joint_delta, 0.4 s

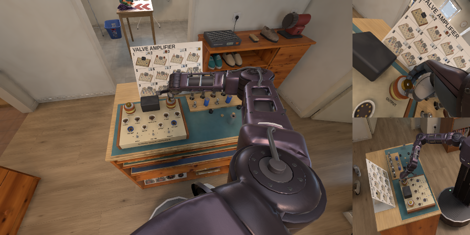R joints 73 60 -91 96 43 -61 75, 552 -313 110, 0 0 -100, 92 -39 0, 18, tips 8 24 104, 21 55 105, 5 54 105, -9 36 47, -18 35 43. Torso joints 761. Base. Head -35 53. Camera 112 -46 614, 50 -34 -80, -57 -82 0

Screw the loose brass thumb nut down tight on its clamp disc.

R501498500499500497502501t500499500i500502500m500502500r500500500l500500500 B500500500
